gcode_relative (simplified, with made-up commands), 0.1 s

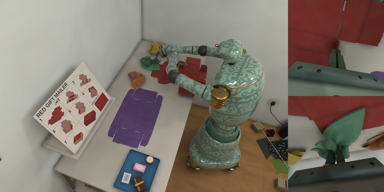R 784 -158 41, 63 22 -75, -32 95 0, 7. L 501 -60 52, -18 -5 -98, -26 96 0, 2. Base. Camera 34 1212 1296, 35 -57 -74, -85 -52 0

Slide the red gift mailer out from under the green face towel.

T1 G91 G1 X-0.2 Y0.7 Z-0.4 A0.0 B0.0 C0.0 S4.1
T2 G91 G1 X-10.2 Y5.2 Z0.5 A0.0 B-0.2 C0.1 S0.0
